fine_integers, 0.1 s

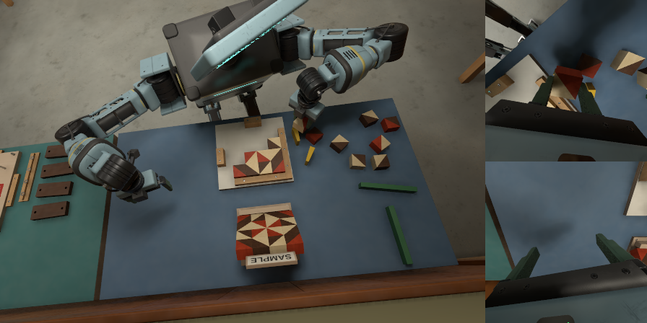R 457 -381 171, -1 0 -100, 0 100 0, 110. L 355 197 109, 0 0 -100, 87 49 0, 47. Base. Camera 784 -107 937, -39 5 -92, 32 94 -9
45710,-38136,17131,-10,-31275,26,11000,35485,19743,10934,15806,27126,-45,4701,0,0,0

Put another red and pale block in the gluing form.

45729,-38145,17113,-10,-31278,9,11000,35713,13787,10934,19537,24579,-186,3736,-9,-5,-1
